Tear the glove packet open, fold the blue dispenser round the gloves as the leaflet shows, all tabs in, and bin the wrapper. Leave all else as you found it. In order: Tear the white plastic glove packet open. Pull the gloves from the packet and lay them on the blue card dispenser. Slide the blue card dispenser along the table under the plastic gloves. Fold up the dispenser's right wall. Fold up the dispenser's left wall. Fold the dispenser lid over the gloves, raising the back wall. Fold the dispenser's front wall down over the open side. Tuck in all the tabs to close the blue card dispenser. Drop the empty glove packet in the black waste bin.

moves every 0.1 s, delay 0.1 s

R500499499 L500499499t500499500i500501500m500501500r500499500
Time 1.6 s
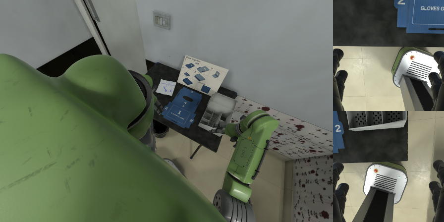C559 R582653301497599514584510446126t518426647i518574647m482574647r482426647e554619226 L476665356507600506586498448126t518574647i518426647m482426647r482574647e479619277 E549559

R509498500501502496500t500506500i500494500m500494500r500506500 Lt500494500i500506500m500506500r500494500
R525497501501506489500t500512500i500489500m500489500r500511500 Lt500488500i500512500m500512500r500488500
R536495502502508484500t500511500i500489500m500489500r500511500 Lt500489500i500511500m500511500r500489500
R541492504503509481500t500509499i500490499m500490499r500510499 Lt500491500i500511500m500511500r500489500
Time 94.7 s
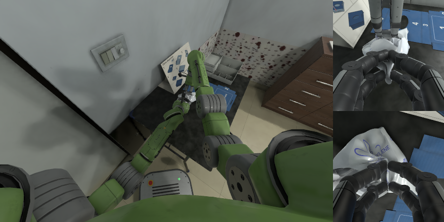C556 R542650395500600500536500593000t518492649i518506647m482507648r482492649e545592317 L531644365534551579592500460000t519504647i518495648m482490649r482509648e464626255 E493556

Ri500463476 L499499498
hold
hold
hold
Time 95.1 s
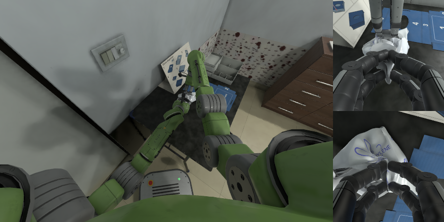C556 R542650395500600500536500593000t518492648i518507647m482507648r482492649e546592317 L531644365534551579592500460000t519504647i518495648m482490648r482508648e464626255 E493556

hold
hold
hold
hold
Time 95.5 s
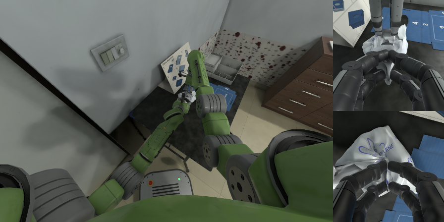C556 R542650395500600500536500593000t518492649i518506647m482507648r482492649e545592317 L531644365534551579592500461000t518504647i518495648m482490648r482508648e464626255 E493556

hold
L496497496
L493494493
L492493491499500500500
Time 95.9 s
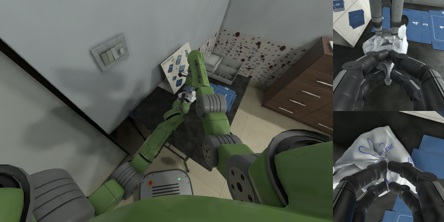C556 R542650395500600500536500593000t518492649i518506647m482507648r482492649e545592317 L530644364534551579592500461000t518504647i518495648m482490648r482508648e463626254 E493556

L491493491
L491492491
L492493491499500501500
L492493492
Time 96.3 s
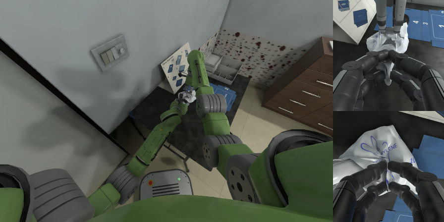C556 R542650395500600500536500593000t518492649i518506647m482507648r482492649e545592317 L527641361534552578592499461000t518504647i518495648m482490648r482508648e461626251 E493556

L492494492
L492494491
L492493491
L491493491499500500500
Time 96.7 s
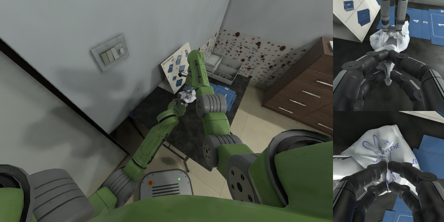C556 R542650395500600500536500593000t518492649i518506647m482507648r482492649e545592317 L523638357534553578592500460000t518504647i518495648m482490648r482508648e458625248 E493556

L492493492
L496496495
hold
hold
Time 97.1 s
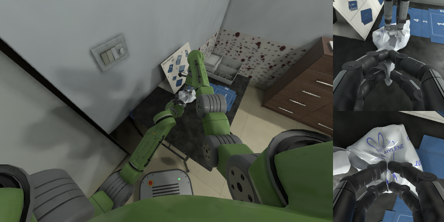C556 R542650395500600500536500593000t518492649i518506647m482507648r482492649e546592317 L521636355534554577592499460000t518504647i518495648m482490648r482508648e456625246 E493556

hold
hold
hold
hold
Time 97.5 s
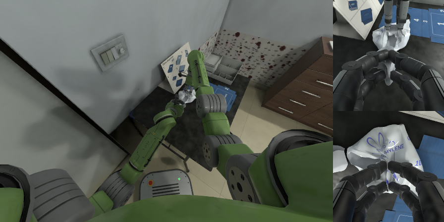C556 R542650395500600500536500593000t518492649i518506647m482507648r482492649e545592317 L521636355533554577592500460000t518504647i518495648m482490648r482508648e456625246 E493556

hold
hold
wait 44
L490487498499500501500
L482475498499499501500
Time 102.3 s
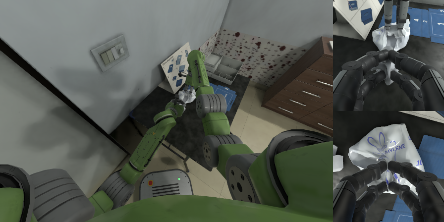C556 R542650395500600500536500593000t518492649i518506647m482507648r482492649e545592317 L521636355534554577592500460000t518504647i518495648m482490648r482508648e456625246 E493556

L479470498498499501500
R498497498501501501500 L478471498498499501500
R491487493503504504500 L475473498498499501500
R483478488505507507500 L473476498498498501500
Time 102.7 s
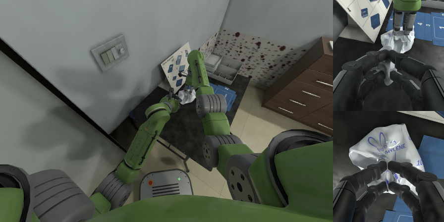C556 R541650395499600501536500593000t518492649i518506647m482507648r482492649e546592317 L512625354532556576592500461000t518504647i518495648m482490648r482508648e456621246 E493556

R477476486506509510500 L470479497498498501500
R472481485506511511500 L467482497497498501500
R468489485507511511500e498502488 L464487497497498501500e497498501
R465497485507511512500 L463491497497498501500e497500501
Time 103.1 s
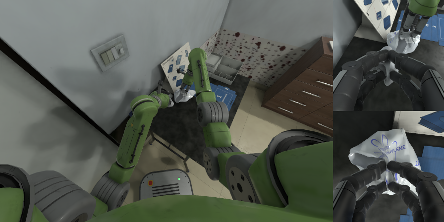C556 R531641390487599511549497587000t518492649i518506647m482507648r482492649e545593307 L499615353529559575593500464000t518504647i518495648m482490648r482508648e454618246 E493556

R463501484508512512500e498509483 L462493498497498502500e497501503
R463502484507511512500 L462493497496498502500e498500505
R465505485508510512500e498509483 L462492497496498501500e497499506
R469510487507509510500e498503485 L465493497497498501500e497500507
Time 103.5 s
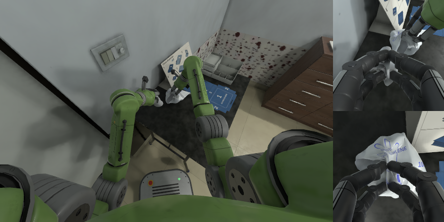C556 R515640384473593525563497577000t518492649i518506647m482507648r482492649e543598294 L482612352526564573594500466000t518504647i518495648m482490648r482508648e453617246 E493556

R478517491505506507500e498501487 L478495498e498501506
R487524494503503504500
R494527497 L500500500
R497525498i500463475
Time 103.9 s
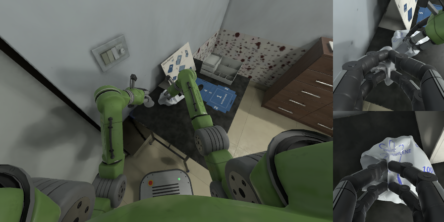C556 R505647381466588534570500571000t518493648i518507647m482507648r482492649e542601285 L472611352525566571595500467000t518504647i518495648m482490648r482508648e452619248 E493556

R498516498
hold
hold
hold
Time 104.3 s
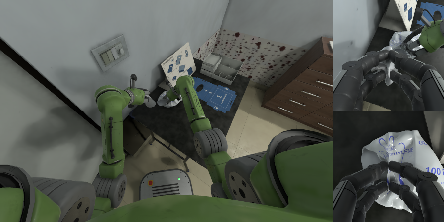C556 R504654381466588534570500571000t518493649i518506647m482506647r482492649e542604284 L472611352525566571595500468000t518504647i518495648m482490648r482508648e452619248 E493556

hold
hold
R500500499
hold
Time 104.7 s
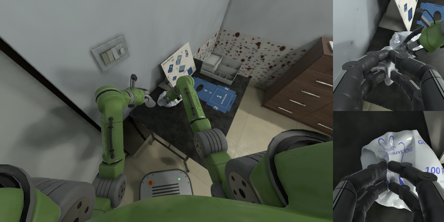C556 R504655380466588534570500571000t518493649i518506647m482506647r482492649e542604284 L472611352525566571595500468000t518504647i518495648m482490648r482508648e452618248 E493556

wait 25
Rt500524485i500470481m500469480r500534478
Rt500504494i500492494m500491493r500511491
Rt500483498i500517500m500517499r500485498
Rt500480499i500525501m500524500r500477499
Rt500478500i500527501m500526501r500475500
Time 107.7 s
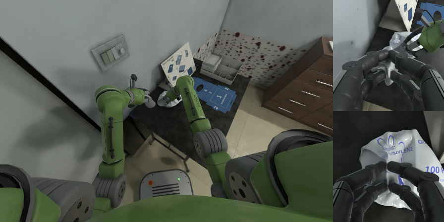C556 R504655380466588534570500571002t518489646i518507645m482508645r482491646e542604284 L472611352525566571595500468000t518504647i518495648m482490648r482508648e452618248 E493556

Rt500490500i500514500m500514500r500487500
Ri500505500m500505500
hold
hold
